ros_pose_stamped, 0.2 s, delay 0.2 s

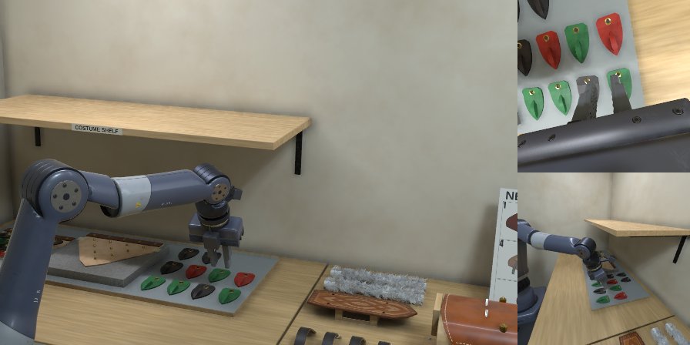R 564 -249 92, 40 3 -92, 7 -100 0, 21. Base. Camera -804 -773 684, 92 30 -25, 31 -95 3
pose: {position: {x: 0.5643, y: -0.2486, z: 0.0920}, orientation: {x: -0.978, y: -0.032, z: -0.205, w: 0.008}}
gripper: {position: 0.0214}
base: {forward: 0.0000, left: 0.0000, turn_left: 0.000}

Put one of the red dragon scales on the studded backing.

pose: {position: {x: 0.6322, y: -0.2730, z: 0.0696}, orientation: {x: -0.981, y: -0.032, z: -0.192, w: 0.009}}
